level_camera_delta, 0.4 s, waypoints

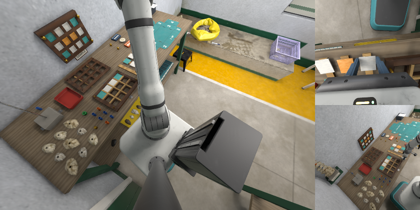R -101 645 538, 0 100 0, -52 0 -85, 49. Base. Camera 1486, 0 91 41, 100 0 0

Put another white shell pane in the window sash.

R485455488500500499494 B500500500
